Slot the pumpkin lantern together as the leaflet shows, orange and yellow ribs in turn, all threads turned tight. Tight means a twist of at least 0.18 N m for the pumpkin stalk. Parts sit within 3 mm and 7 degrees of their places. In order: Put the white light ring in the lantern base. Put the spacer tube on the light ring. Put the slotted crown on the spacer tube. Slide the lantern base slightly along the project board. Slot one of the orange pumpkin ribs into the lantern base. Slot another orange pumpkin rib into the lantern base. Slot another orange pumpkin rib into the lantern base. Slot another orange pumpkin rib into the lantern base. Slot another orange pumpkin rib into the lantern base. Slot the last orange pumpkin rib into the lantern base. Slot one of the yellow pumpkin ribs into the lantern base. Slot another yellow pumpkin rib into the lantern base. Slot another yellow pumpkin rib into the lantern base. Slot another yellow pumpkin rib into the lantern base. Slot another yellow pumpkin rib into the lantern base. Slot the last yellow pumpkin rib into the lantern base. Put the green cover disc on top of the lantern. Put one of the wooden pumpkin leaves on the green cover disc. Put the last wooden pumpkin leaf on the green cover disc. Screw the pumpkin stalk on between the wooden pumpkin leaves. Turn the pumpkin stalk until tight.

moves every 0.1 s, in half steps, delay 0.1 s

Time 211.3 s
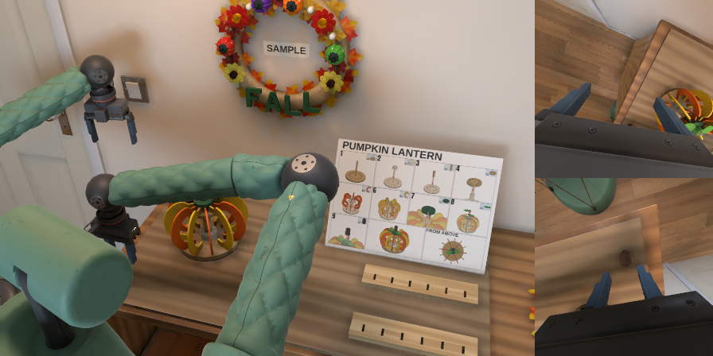C535 R396736502500600500406500533046e515656468 L381693582500600500598500482110e279678520

R499498496500500500500
hold
hold
hold
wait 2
R499524498
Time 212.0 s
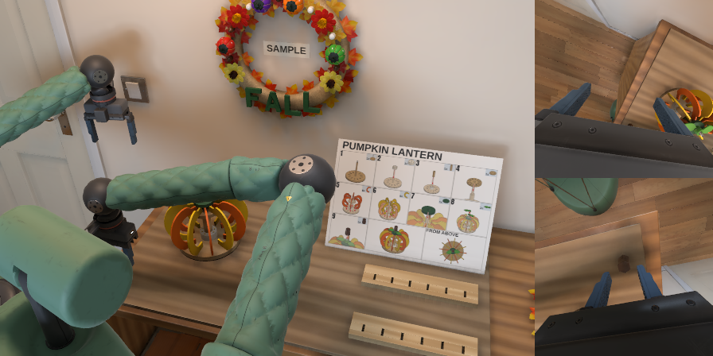C535 R395738501500600500405500531046e514657469 L381693582500600500598500482110e279678520

R499548498e490530513
R499554496e490530513
R499544496
R500528497
R502510499500500500460
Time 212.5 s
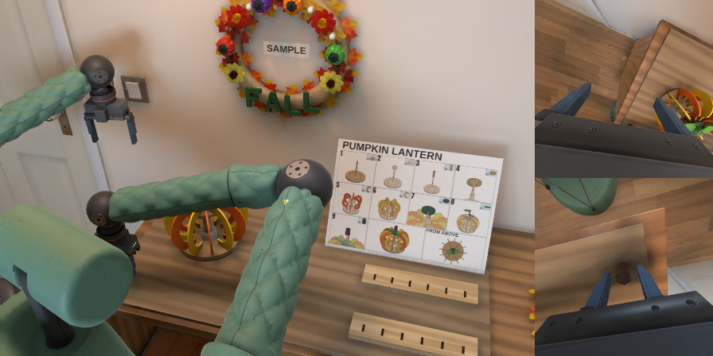C535 R394749501500600500405500531046e513662471 L381693582500600500598500482110e279678520

R500500497500500500460
R500498497500500500460
R500496497503500500462
hold
R500496497500500500500
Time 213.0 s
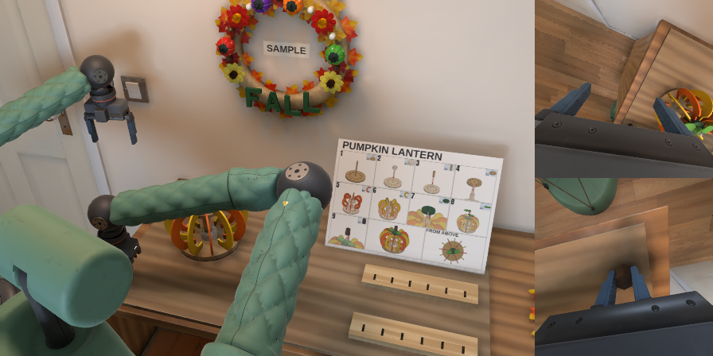C535 R395750501500600500405500531025e513663471 L381693582500600500598500482110e279678520

R502494499
R503474500500498500500
R508448501500492500500
R526424513500482500500e519476485
R544410529500472500500e532476480
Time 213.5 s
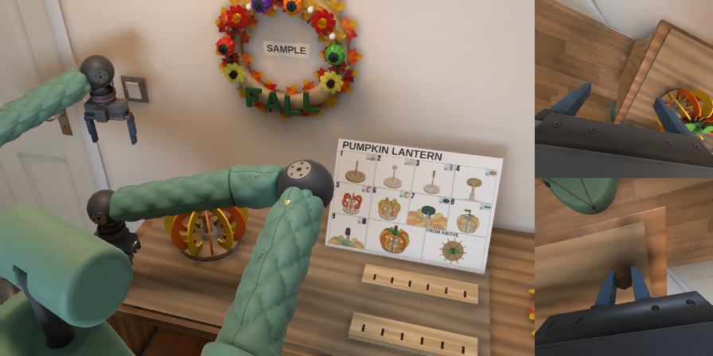C535 R395745501500600500404500529025e514661470 L381693582500600500598500482110e279678520

R561402541500466500500e544484475
R571408548500462500500e544490475
R576418555500462500500e543494477
R581422558500462500500e539498479
R581428558500462500500e536504481
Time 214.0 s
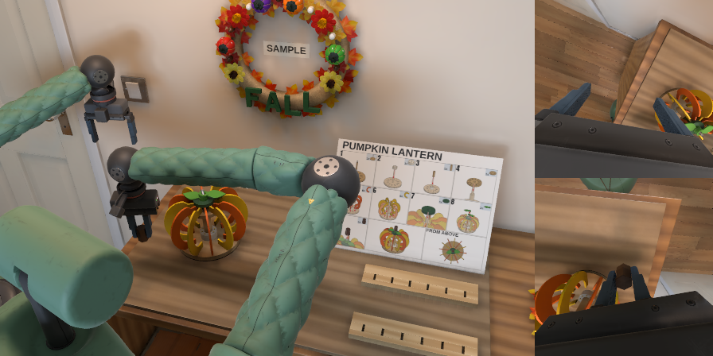C535 R412721513500600500400500497025e527654462 L381693582500600500598500482110e279678520

R587430561502462499500e532504482
R586438560502462499500e527508486
R584446558502462499500e523510490
R577462552500468500500e516514495
R566478545500476500500e510512497
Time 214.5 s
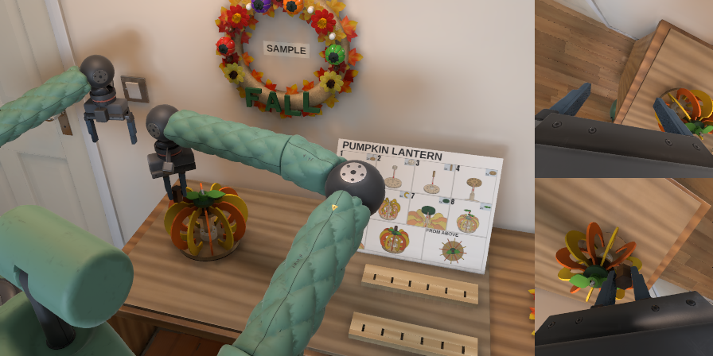C535 R435704530500600500407500463025e537654456 L381693582500600500598500482110e279678519

R554490536502484499500e506514501
R540496525502492499500
R520500510502496499500
R506498501
hold
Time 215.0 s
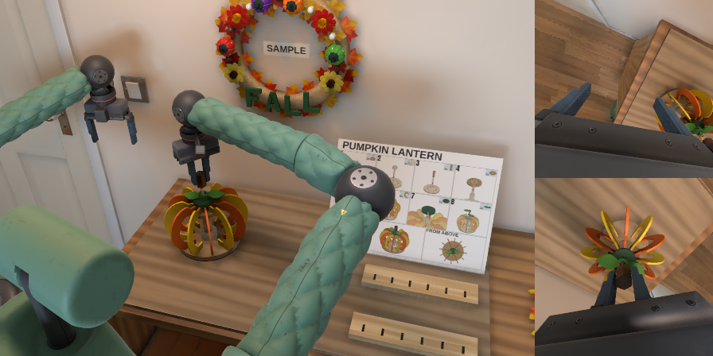C535 R447702539500600500413500450025e541656454 L381693582500600500598500482110e279679519

hold
hold
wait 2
R500508497501500502500
R500520497
R500522497
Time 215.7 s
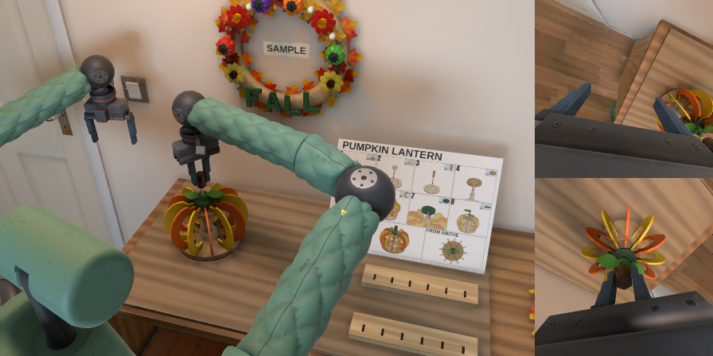C535 R447703539500600500413500450025e541656454 L381693582500600500598500482110e279678519

R500516497
R500508497
hold
hold
R500498497502546499500e491494505
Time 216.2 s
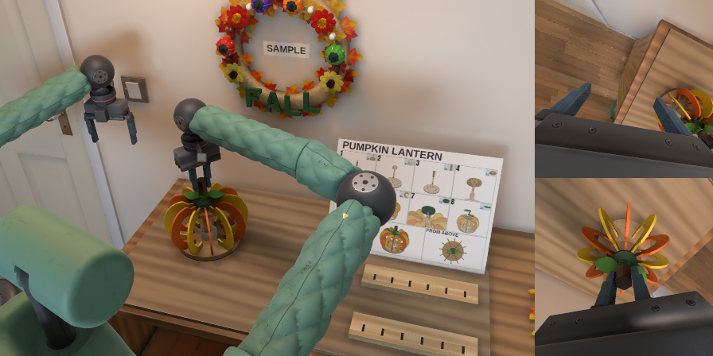C535 R447707539500600500413500450025e542659455 L381693582500600500598500482110e279679519

R500502497502594499500e487480503
R500502497503610500500e486474501
R500502497501612502500
R500502497500610500500e482478504
R500502497500612500500e480474503
